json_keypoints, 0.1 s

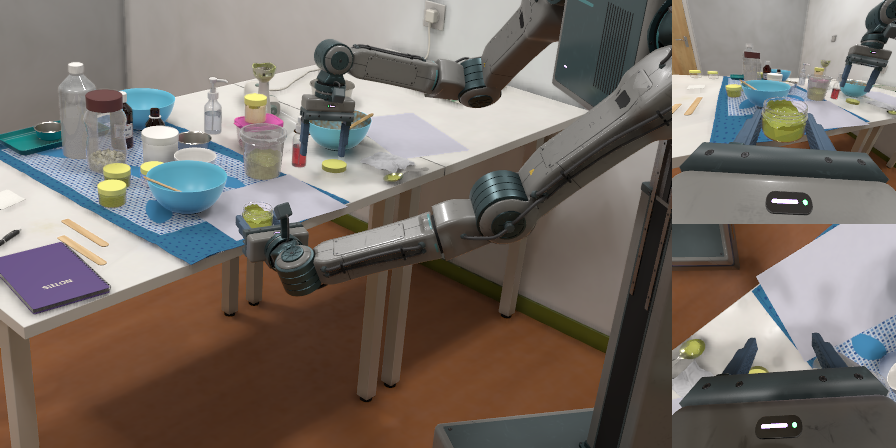R 498 -472 96, 8 11 -99, 99 6 9, 78. L 696 -155 88, 19 -98 0, -98 -19 0, 58. Camera 969 1436 873, -23 -87 -44, -97 23 6
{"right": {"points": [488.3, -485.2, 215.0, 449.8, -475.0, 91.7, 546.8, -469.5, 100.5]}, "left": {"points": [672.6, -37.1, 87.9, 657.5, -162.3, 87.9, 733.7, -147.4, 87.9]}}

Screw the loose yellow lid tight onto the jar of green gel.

{"right": {"points": [469.9, -524.2, 211.1, 427.5, -528.6, 88.7, 521.9, -504.1, 94.1]}, "left": {"points": [672.6, -37.1, 87.9, 662.4, -161.4, 88.1, 728.9, -148.4, 88.0]}}
